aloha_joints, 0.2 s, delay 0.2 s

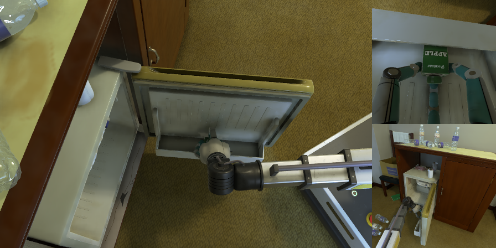R joints 27 91 91 -43 -91 30, 528 -428 316, -32 -60 -73, 60 -73 33, 33, tips 0 -32 146, 25 18 146, -9 5 140. Torso joints 17. Camera 821 -146 1522, -19 -29 -94, -86 51 2
[0.467, 0.091, 0.091, -0.747, -1.586, 0.527, 0.23, 0.000, -0.032, 0.146, 0.025, 0.018, 0.146, -0.009, 0.005, 0.140, 0.017]

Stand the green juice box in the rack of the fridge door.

[0.468, 0.091, 0.091, -0.745, -1.586, 0.527, 0.14, 0.000, -0.014, 0.140, 0.011, -0.004, 0.138, -0.010, 0.006, 0.140, 0.019]
